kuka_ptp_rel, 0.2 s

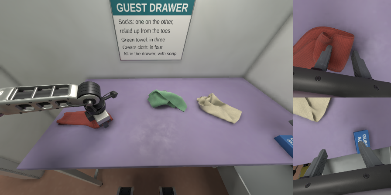R joints 109 109 -92 112 -90 95 3, 297 -514 976, 20 0 -98, 0 -100 0, 70. L joints 81 51 -96 121 -113 86 22, 393 207 839, 16 14 -98, -75 -62 -21, 44. Torso joints 369. Base. Head 0 43. Camera 122 0 1247, 73 0 -68, 0 -100 0

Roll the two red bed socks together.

L: PTP_REL {A1 -0.11, A2 0.40, A3 0.15, A4 0.22, A5 -0.20, A6 -0.33, A7 0.43}
L: GRIP(43.9)
